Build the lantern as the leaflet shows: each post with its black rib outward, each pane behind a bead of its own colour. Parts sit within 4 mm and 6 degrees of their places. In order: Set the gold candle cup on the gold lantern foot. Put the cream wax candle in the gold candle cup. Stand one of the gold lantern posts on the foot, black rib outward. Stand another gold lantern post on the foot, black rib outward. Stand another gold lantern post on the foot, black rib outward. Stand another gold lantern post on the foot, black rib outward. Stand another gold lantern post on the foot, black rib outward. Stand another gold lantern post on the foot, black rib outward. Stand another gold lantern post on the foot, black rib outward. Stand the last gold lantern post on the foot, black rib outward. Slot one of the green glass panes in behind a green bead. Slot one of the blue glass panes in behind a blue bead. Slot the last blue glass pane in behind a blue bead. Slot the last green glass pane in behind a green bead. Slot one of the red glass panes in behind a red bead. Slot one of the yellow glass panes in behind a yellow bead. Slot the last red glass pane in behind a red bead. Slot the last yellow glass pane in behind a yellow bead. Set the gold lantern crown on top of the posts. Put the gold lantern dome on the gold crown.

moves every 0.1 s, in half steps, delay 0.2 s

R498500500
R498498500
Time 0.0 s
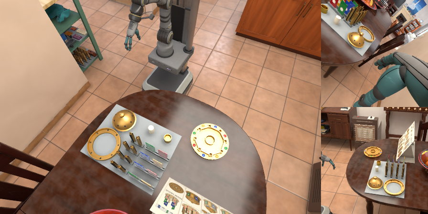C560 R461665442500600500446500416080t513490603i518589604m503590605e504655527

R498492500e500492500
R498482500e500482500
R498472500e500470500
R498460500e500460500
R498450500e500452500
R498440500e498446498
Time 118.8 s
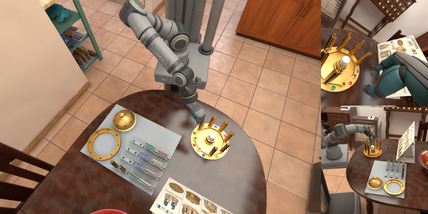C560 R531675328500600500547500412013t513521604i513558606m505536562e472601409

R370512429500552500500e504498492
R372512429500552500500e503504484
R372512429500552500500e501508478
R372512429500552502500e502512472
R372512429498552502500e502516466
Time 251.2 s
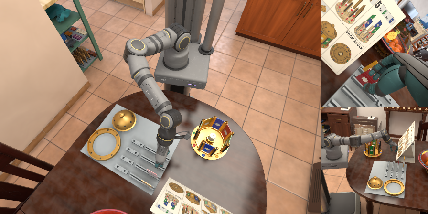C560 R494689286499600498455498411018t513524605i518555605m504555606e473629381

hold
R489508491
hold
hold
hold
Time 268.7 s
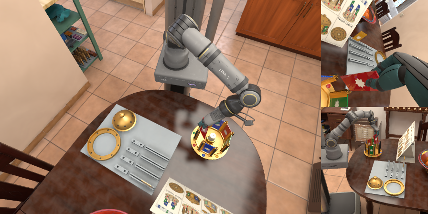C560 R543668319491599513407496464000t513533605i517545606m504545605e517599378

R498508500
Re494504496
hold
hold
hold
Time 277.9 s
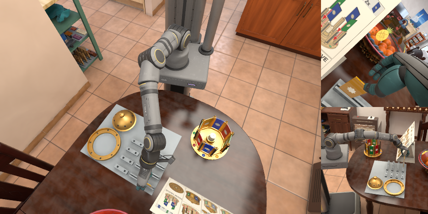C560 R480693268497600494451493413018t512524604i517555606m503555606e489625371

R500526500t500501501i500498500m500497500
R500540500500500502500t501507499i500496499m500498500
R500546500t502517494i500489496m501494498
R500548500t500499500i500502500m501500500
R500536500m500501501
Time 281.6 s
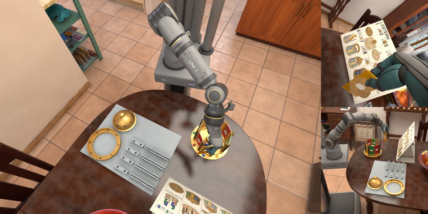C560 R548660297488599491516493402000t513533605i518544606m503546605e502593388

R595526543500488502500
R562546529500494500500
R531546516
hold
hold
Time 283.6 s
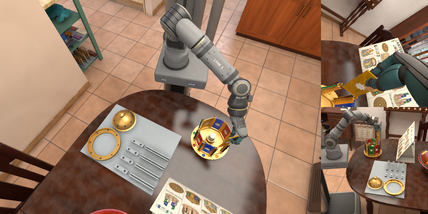C560 R569669306488598487523491403000t513533605i518544606m503546605e511594384

R498502500
R500506502
R502508502
R504506502
R502504502
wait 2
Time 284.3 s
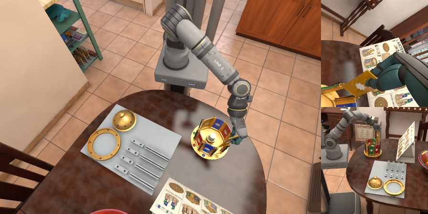C560 R570670306488598488523491403000t513533605i518544606m503546605e512594384

hold
R500498500
R502500500
R504502500
R502506500
R500510500
R498514500
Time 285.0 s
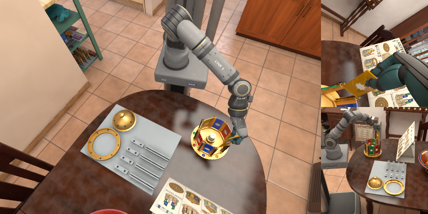C560 R570671306488598488523491403000t513533605i518544606m503546605e512594383

hold
hold
hold
hold
R484510497503502488500e478506499
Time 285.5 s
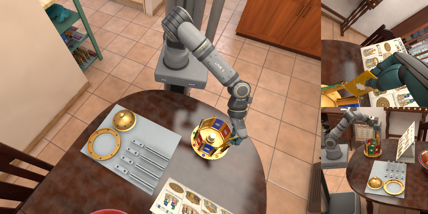C560 R570673306488598488523491403000t513533605i518544606m503546605e512595382

R474522495507502478500t502509497i499493497m500497499
R468542494508502471500
R474560495507500476500
R482578497505500482500
R488590499503500488500
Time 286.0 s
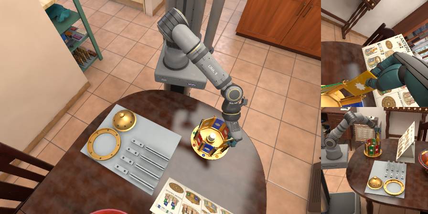C560 R567678306499600491521491403000t513533605i518544606m503546605e507597382

R494590500
R496584500
R498564500
R498546500
hold
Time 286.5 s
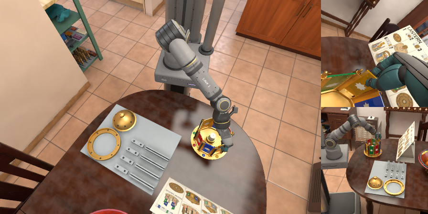C560 R566694306504600492521492403000t513533605i518544606m503546605e507604375

R498512500
hold
hold
hold
Rt501507498i499495498m500498499
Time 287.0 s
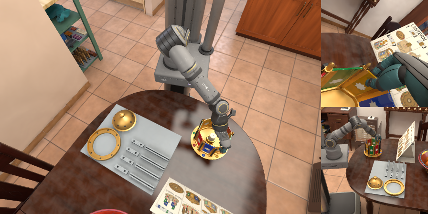C560 R566698306504600492521492403000t513533605i518544606m503546605e507606374

Rt500502500i500498500m500499500
Rt500499500i500501500m500501500
Rt500499500i500501500m500502500
Rt500498499i500502499
Rt500498500i501506501m500503500
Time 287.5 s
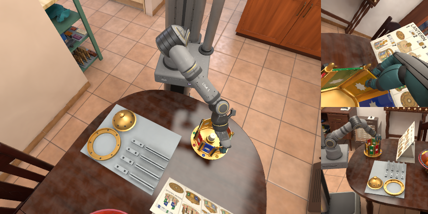C560 R566698306505600492521491403001t513531605i518544606m503546605e507606374

Rt500495499i501510500m500506500
Rt500493499i500515499m500507500
Ri500511499
Rt500497500i499504499
R498496500
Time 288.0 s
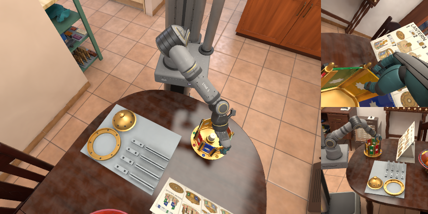C560 R566698306504600492521492403015t512526604i518554606m503553605e507606374

R498484500
R498470500e495486510
R498454500
R498446500
R498446500
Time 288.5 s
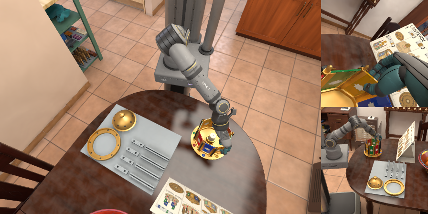C560 R566694306504600492521492403019t512524605i518555605m503555605e506604375

R500454500
R498468500
hold
hold
hold
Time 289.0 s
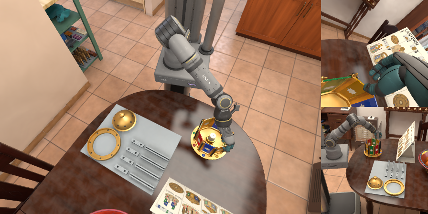C560 R566686306504600492521491403019t512524605i518555605m503555605e506600379

hold
Rt500499500i500501500
Rt500492501i499510502m501493495
Rt500480502i498522502m501484481
Rt500471499i496527499m501483467
Rt500474497i496524496m501490469
Ri498514497m501497477
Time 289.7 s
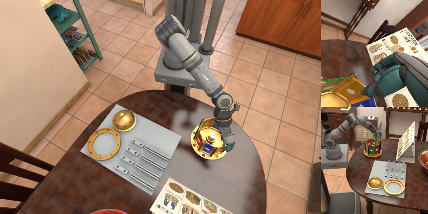C560 R566686306504600492521492403038t512506606i516575607m504539586e506600379

Ri498507498m501499491
Rm500500495
Rm500500497
hold
hold
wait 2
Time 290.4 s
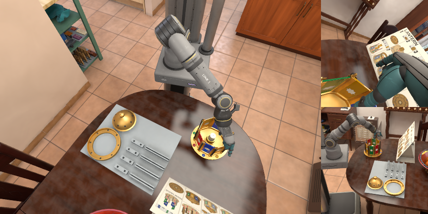C560 R566686306504600492521492403060t512490603i512589604m505536562e506600379

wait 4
R498496500t500501501i500499501
R490480503t500512502i500494502
R478464503500498500500t500517501i500489501
R444460507502494500500i500486501
R413470513506486502500t500510500i500489500
R389490516510476503500t500510500i500489500e422492545
R381504517512464505500t500514500i500488500e394522534
R383512515514458505500t500513500i500489500e371554523
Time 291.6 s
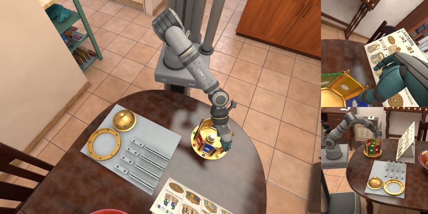C560 R558681307504600494524493403034t512508605i512573605m505536562e500595386

R389512514514454505500i500488500e365578520
R393512514514452505500t500503500i500492500
R395512514514450507500t501508498i501489498m500500499
R397514514515448509500t500501500i500497500m500501500
R397514514515448511500t500503500i500497500
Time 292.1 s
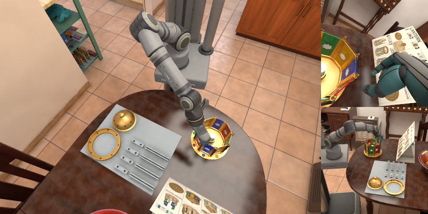C560 R536683310501600504550503413012t512521605i513557606m505536562e476608390

R397514516513450511500t501509497i502490497m500501500
R397514516513450511500t500501500i500498500m500500501
R397514516511452513500t500506499i500494499m500499500e472552506
R397516516511450513500t501514495i502487494m500500498
R397516516511452515500t500500501i499500500m500500499
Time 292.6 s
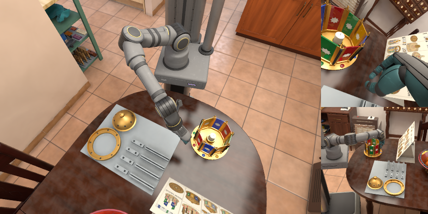C560 R518686313492599511573513433001t513529603i514548604m505537562e467620393

R399516518509452516500t500494502i499508502m500500501
R399516518509452518500t499492502
R399516518507452518500
R399514516507450518500e498518496
R399514518505450518500e496518498
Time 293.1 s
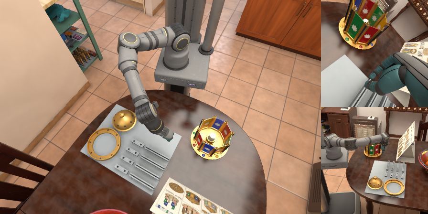C560 R495689317477597512589526463004t513527604i513551605m505536563e464627393

R399516518505452518500
R397516518503452518500
R397516520501452518500
R397516520501452518500
R397518520499452518500
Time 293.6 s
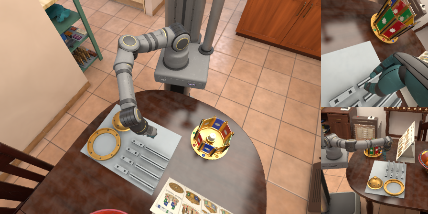C560 R475692320464593505593537494006t512526604i513552605m505536563e463630393

R395524520497452518500e489512515
R391540520497456516500e487522515
R387556520497462514500e487532513
R399576518499474510500e490542507
R421588515
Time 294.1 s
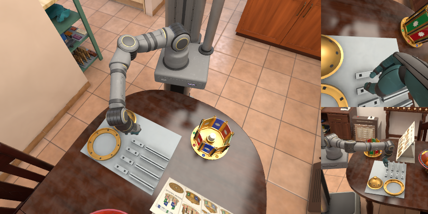C560 R455697323454588491586547522006t512526604i513552605m505536563e461633396

R450586509
R472574506
R488548503
R496526500
hold
